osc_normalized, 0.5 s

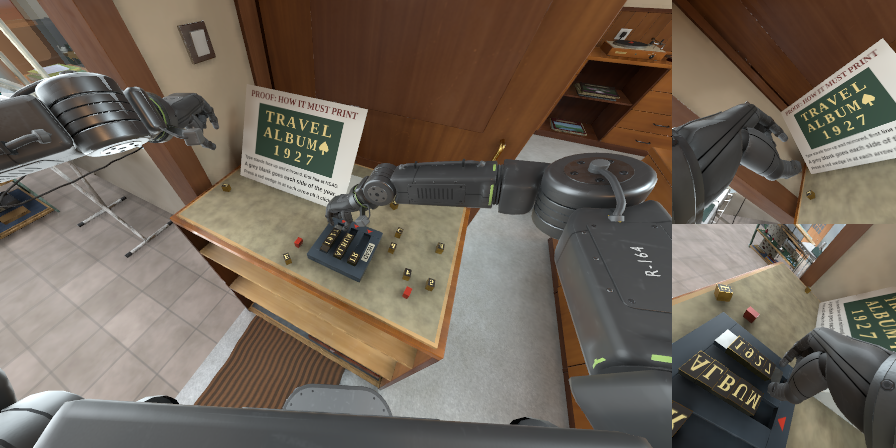R 535 17 57, -1 1 -100, 44 90 0, 15, tips 12 20 104, 13 59 105, 6 37 58, -8 35 50, -18 33 46. L 541 268 315, 47 -1 -88, -88 0 -47, 20, tips 12 -17 105, 12 -61 106, 5 -37 62, -8 -34 55, -18 -33 50. Base. Camera 131 5 539, 64 3 -76, 5 -100 0

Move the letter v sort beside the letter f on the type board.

[0.201, -0.309, 0.162, -0.051, -0.025, -0.243, 0.56, -0.003, -0.012, -0.002, 0.000, 0.014, 0.000, 0.000, -0.004, 0.013, 0.000, -0.005, 0.017, 0.005, -0.007, 0.010, 0.000, 0.000, 0.000, 0.000, 0.000, 0.000, 0.53, 0.000, 0.000, 0.000, 0.000, 0.000, 0.000, 0.000, 0.000, 0.000, 0.000, 0.000, 0.000, 0.000, 0.000, 0.000, 0.000, 0.000, 0.000]
